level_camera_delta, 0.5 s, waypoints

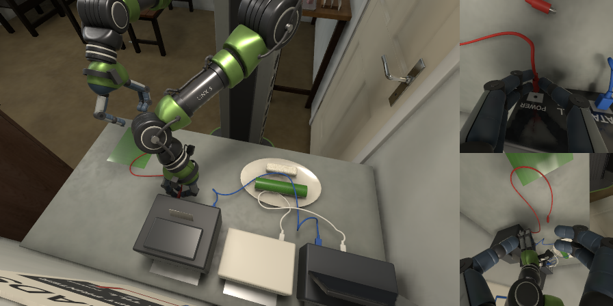R -254 427 396, 24 94 -24, 56 7 82, 49, tips 0 -34 131, 12 33 132, -12 33 132. L -144 584 253, -20 98 -6, 93 18 -31, 5, tips 0 11 145, 12 -11 147, -12 -11 148. Base. Camera 635, 0 83 55, 100 0 0

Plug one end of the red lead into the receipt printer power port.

R500500500500500500501t500500500i500500499m500501500 L497502491499501500495t500488494i500508496m500511495 B500500500
